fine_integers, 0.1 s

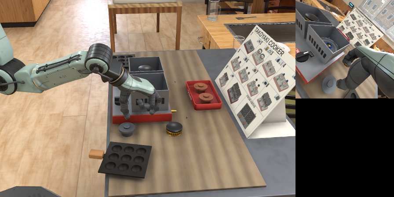R 508 -298 100, 2 -1 -100, 99 -11 2, 67, tips 19 13 149, 31 99 150, 8 99 150, -13 48 80. Camera 95 -1100 719, 41 74 -53, 87 -49 0
50812,-29850,10038,23259,20853,72,6666,1929,1337,14862,3123,9904,15004,838,9920,14995,-1323,4827,7962

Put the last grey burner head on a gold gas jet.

47651,-28735,9629,23017,21372,15,6710,1939,1316,14861,3121,9920,15005,860,9978,14997,-1324,4816,7919
